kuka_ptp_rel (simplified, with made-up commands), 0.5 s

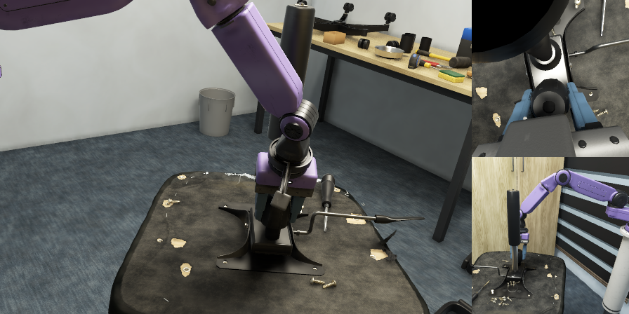R joints 19 -32 69 72 31 42 -110, 574 137 803, -6 34 -94, 99 17 0, 50. Camera 580 -610 1247, -11 90 -42, 98 16 10

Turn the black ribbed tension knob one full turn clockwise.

PTP_REL {A1 -0.11, A2 -1.52, A3 -4.81, A4 12.46, A5 10.50, A6 -16.56, A7 17.83}
GRIP(37.3)
